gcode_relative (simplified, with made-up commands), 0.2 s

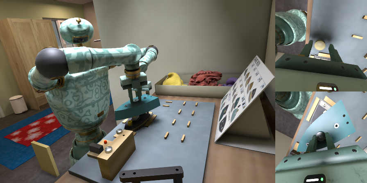R 465 -67 959, -11 12 -99, 71 70 1, 29. L 397 132 863, -1 -1 -100, 100 -1 -1, 54. Base. Camera 824 -658 1226, -48 82 -31, 88 46 -13

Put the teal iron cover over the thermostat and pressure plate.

T1 G91 G1 X-14.7 Y11.6 Z-5.1 A-0.2 B0.0 C14.2 S20.2
T2 G91 G1 X-0.4 Y0.8 Z-0.6
